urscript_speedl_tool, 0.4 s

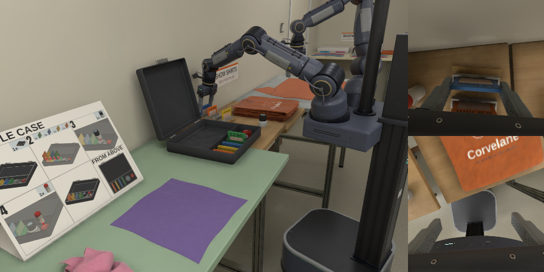R 456 291 1563, 0 100 0, 72 0 69, 110. L -11 449 1569, -15 98 14, 65 0 76, 74. Base. Camera 514, -1 37 93, 100 4 0

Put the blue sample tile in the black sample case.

speedl(in_tool([0.000, 0.000, 0.000, 0.00, 0.00, 0.00]), a=5) # right
rq_move(0) # right
speedl(in_tool([0.012, 0.001, -0.165, 0.03, -0.02, -0.09]), a=5) # left
rq_move(117) # left
set_base([0.000, 0.000, 0.000])
